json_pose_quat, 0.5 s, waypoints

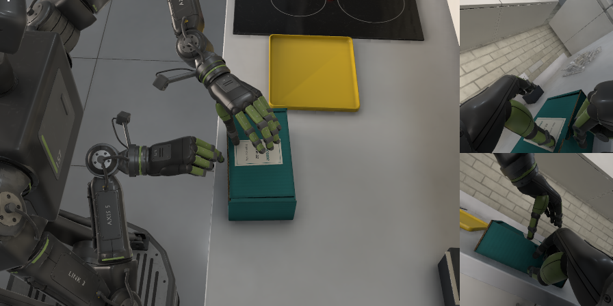R 388 22 45, 75 14 -64, 65 -3 76, 7, tips 15 31 124, 15 62 125, 6 44 74, -10 40 66, -21 39 60. L 459 17 122, 41 -51 -76, -47 60 -65, 96, tips 16 10 124, 21 -104 125, 4 -106 125, -13 -107 121, -28 -103 103. Base. Camera 450 -660 1023, -2 58 -81, 100 5 0
{"right": {"position": [0.388, 0.022, 0.045], "rotation": [0.244, 0.630, 0.651, 0.346], "gripper": 0.007, "thumb": [0.015, 0.031, 0.124], "index": [0.015, 0.062, 0.125], "middle": [0.006, 0.044, 0.074], "ring": [-0.010, 0.040, 0.066], "little": [-0.021, 0.039, 0.060]}, "left": {"position": [0.459, 0.017, 0.122], "rotation": [0.116, -0.308, 0.887, -0.325], "gripper": 0.096, "thumb": [0.016, 0.010, 0.124], "index": [0.021, -0.104, 0.125], "middle": [0.004, -0.106, 0.125], "ring": [-0.013, -0.107, 0.121], "little": [-0.028, -0.103, 0.103]}, "base": [0.000, 0.000, 0.000]}

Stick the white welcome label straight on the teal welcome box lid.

{"right": {"position": [0.389, 0.021, 0.044], "thumb": [0.014, 0.031, 0.124], "middle": [0.006, 0.043, 0.075], "ring": [-0.009, 0.040, 0.066], "little": [-0.022, 0.039, 0.060]}, "left": {"position": [0.470, 0.016, 0.134], "rotation": [0.116, -0.308, 0.886, -0.328], "thumb": [0.014, 0.013, 0.123], "index": [0.021, -0.106, 0.125], "ring": [-0.013, -0.106, 0.122], "little": [-0.028, -0.104, 0.102]}}
